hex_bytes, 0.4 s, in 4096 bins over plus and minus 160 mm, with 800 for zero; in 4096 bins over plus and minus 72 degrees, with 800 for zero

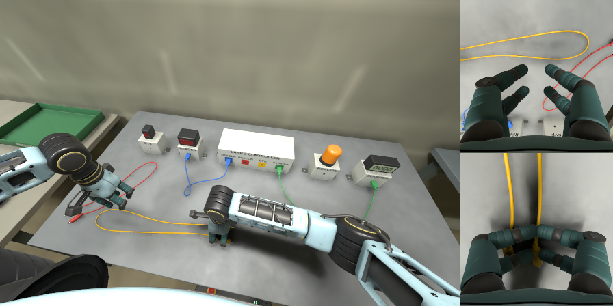R -34 643 187, -4 100 0, 10 0 100, 0, tips 19 -4 109, 19 6 109, -19 10 108, -19 -11 108. L -333 498 228, 0 100 0, -98 0 20, 22, tips 19 19 131, 19 -19 131, -19 -19 131, -19 20 131. Base. Head 12 50. Camera 638, 0 77 64, 100 0 0

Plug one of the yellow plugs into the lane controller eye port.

70692764D8137FF5E7FFF80080080080080580F800800800800800800800800800800800800CCC800800800800800800800800800800800800800800800800800
